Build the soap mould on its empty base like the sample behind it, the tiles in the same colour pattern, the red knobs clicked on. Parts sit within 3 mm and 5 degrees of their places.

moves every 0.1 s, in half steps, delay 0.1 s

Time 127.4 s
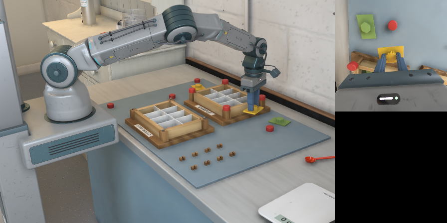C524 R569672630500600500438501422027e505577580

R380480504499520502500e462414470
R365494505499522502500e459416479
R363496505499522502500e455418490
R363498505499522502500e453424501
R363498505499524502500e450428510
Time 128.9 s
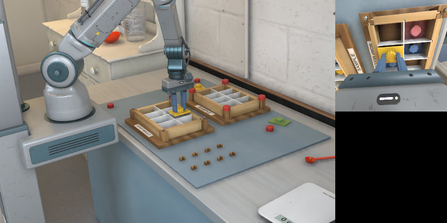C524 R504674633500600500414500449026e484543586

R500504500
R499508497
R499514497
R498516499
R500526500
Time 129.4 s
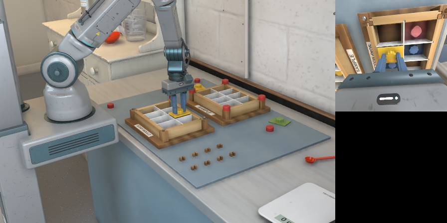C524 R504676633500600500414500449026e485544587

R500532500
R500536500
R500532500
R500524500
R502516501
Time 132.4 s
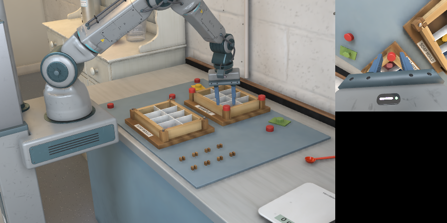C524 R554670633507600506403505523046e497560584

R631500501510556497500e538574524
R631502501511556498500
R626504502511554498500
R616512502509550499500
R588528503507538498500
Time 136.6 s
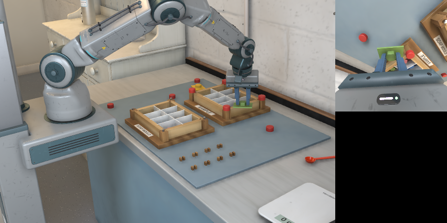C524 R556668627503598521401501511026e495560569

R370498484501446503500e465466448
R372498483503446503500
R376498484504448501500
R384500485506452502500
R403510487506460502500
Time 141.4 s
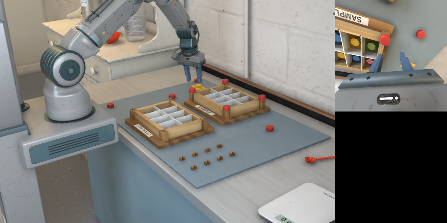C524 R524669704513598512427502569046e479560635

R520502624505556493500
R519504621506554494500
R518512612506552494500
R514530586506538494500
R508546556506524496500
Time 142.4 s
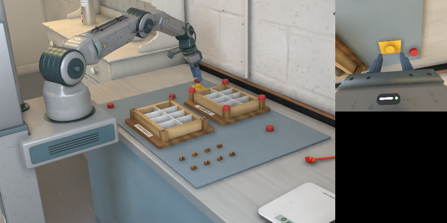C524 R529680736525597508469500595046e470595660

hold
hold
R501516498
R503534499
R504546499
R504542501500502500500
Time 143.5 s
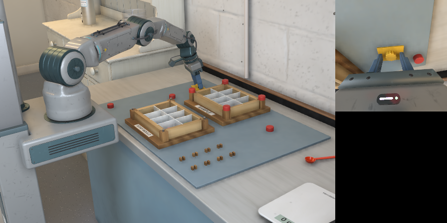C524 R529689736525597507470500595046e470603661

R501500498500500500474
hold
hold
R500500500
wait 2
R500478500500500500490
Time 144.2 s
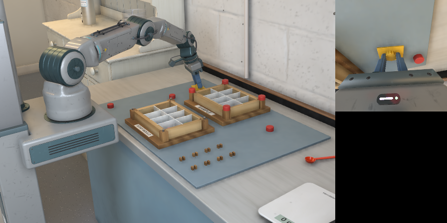C524 R529689736525597507470500595026e470603661

R498456499
R499430497
R496424492499496502500
R490424475497486501500
R477436450497476503500
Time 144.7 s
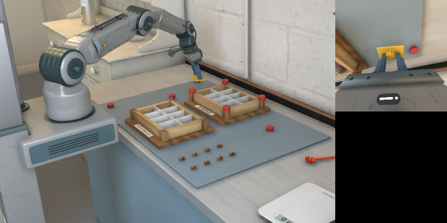C524 R528674734524597508466501594026e470588658

R463460419494462504500
R454482397493450508500
R446498383491442507500e523396411
R443498378494438506500
R440498375495436507500
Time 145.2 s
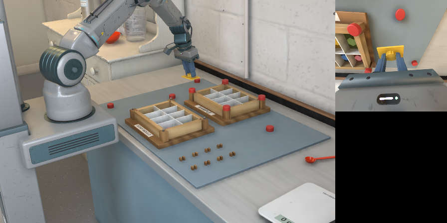C524 R517669709516598512430503571026e474559639

R441498373495436507500
R441500373496436505500
R442500376498436506500
R442500376501436504500
R442500374502436505500
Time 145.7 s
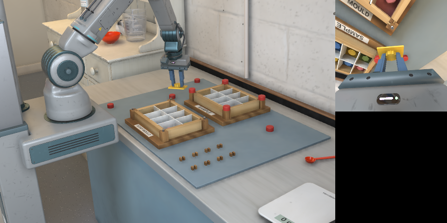C524 R502668678504599516403500523026e477544614

R441498373505436504500
R442498376505436504500
R444498376506438502500
R444500381508440503500e508496376
R452508396508448501500e509506389
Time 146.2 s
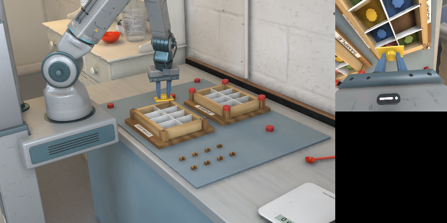C524 R487667647492598521405499469026e479538585

R461518417508458501500e511514415
R475528449504472501500e515518458
R489530477502486501500e517518493
R498522493e512512508
Re504504508
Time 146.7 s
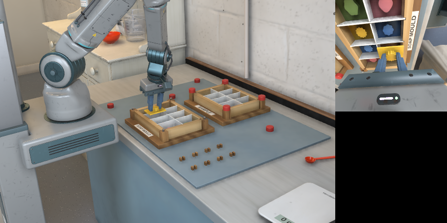C524 R481673635487597522414500449026e482541575

hold
R500500500
hold
R500502500
R501506503
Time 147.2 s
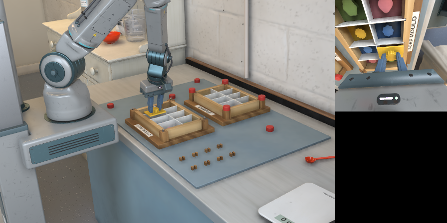C524 R481673635487597522414500449026e482541575

R501512504
R501516504
R502520501
R502526501
R500534500
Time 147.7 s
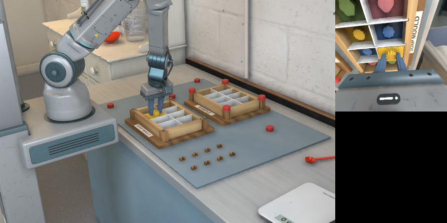C524 R482678636487597522414500449026e484544579

R500534500
R500530500
R501522498
R500514500
R500506500
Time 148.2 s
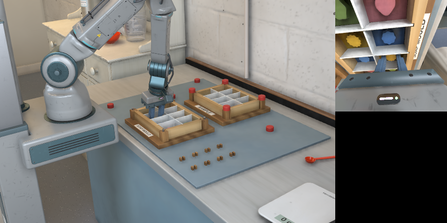C524 R482684636487597522414500449026e488547586

hold
hold
R500502500500500500510
R500502500500500500507
hold
hold
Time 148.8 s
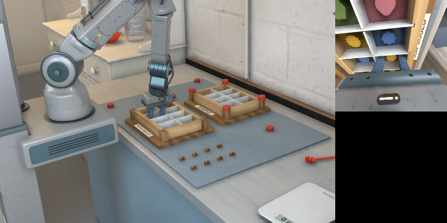C524 R482684636487597522414500449033e488547586

hold
R500500500
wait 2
R500480500
R498458499
R495438502500502500500
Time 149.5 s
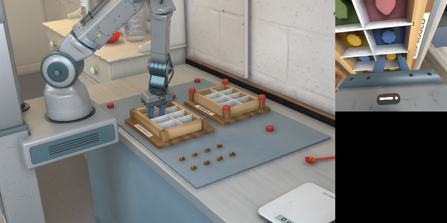C524 R482680636487597522414500449033e486545582

R488432511497508501500
R466450537492526504500
R441476564488546504513
R425502586485558505500e452470642
R420512591483562505500e454488643
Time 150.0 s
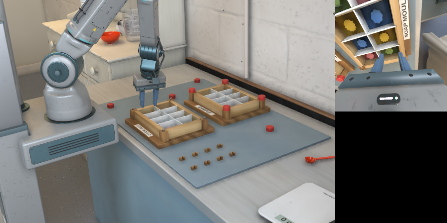C524 R471671647490598518403495475046e474535595

R420518589485564505500e452502636
R420518589486564504500e438504633
R417520592486566504500e425508629
R414520593485568501500e415514623
R414520595485568499500
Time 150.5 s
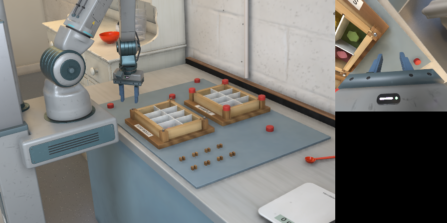C524 R451676670495599509405492532046e458537628

R414518593488566498500
R423516581490558499500
R436514567492550497500
R453510549494536498500
R468506536496524499500
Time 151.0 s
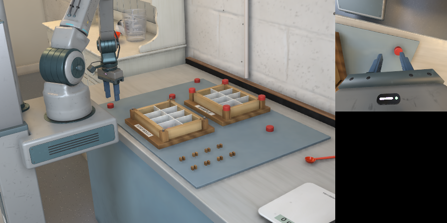C524 R434680689500600501430499572046e440543647

R483504517498514499500
hold
hold
hold
hold
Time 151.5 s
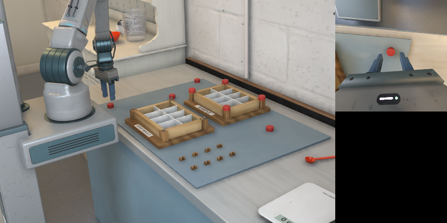C524 R432680691500600500435500576046e438544649

R502518501
R504534501
R504546501
R504542501
R502530501
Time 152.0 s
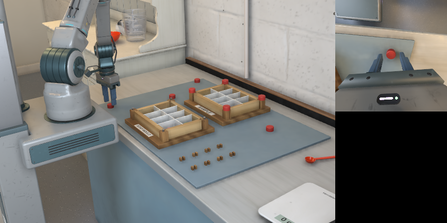C524 R432688691500600500435500576046e438549654

R502514501
hold
R500500500
R500500500500500500470
hold
hold
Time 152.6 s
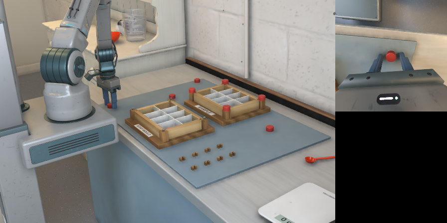C524 R433690692500600500435500576029e438551655

hold
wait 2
R500480500
R501460498
R506440489500498500500
R516436474500494500500
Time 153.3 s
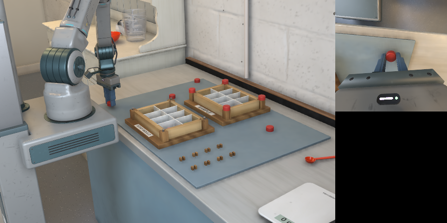C524 R433685691500600500435500576027e438546651

R536444445500488500500
R555462415500480500500
R567474399498476499500
R569478393498474499500
R567478394498476499500e545468420
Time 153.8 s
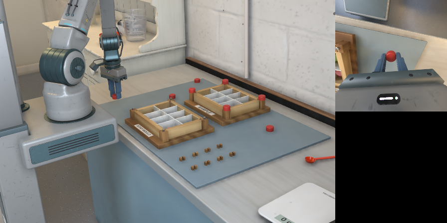C524 R444674674500600500424500565027e446534634

R564480397500476500500e543472420
R556486412500480500500
R546492429500484500500
R530502456498488499500
R517510474
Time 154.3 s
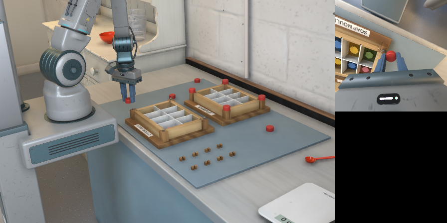C524 R458670651500600501414500551027e454529618

R507512487
R501506496
hold
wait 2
R502502501
R506506500
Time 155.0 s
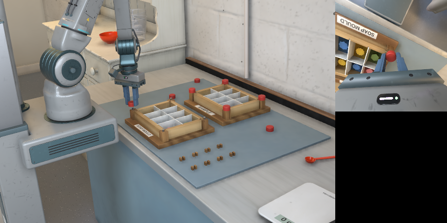C524 R459672649500600500413500549027e455530619

R506508500
R502506501
R498510499
R498514499
R500518500
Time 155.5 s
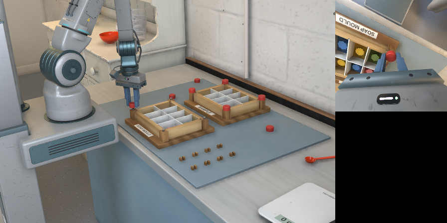C524 R460674649500600500413500549027e455532622

R502518501
R500518500
R500520500
R500528500
R502530501
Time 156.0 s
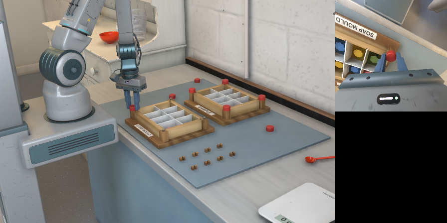C524 R460676649500600500413501549027e455533625

R500530500
hold
hold
R500520500
R500514500
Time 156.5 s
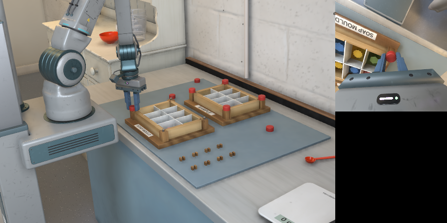C524 R460677649501600500413501550027e455533626

R500508500
R500504500
R500500500
R500498500
hold
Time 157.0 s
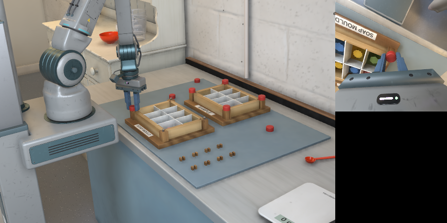C524 R460677649501600500413501549027e455533625

hold
hold
hold
R500490500
R500482500
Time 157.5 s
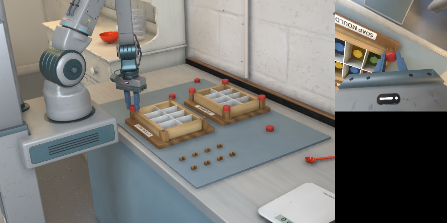C524 R460676649500600500413500549027e455533624

R500480500
R500484500
R500490500
hold
hold
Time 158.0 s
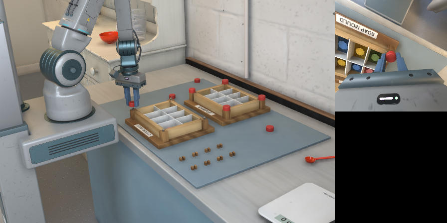C524 R460673649500600500413500550027e455531620

hold
R500512500
R503522499
R502524501
R502516501
R500512500
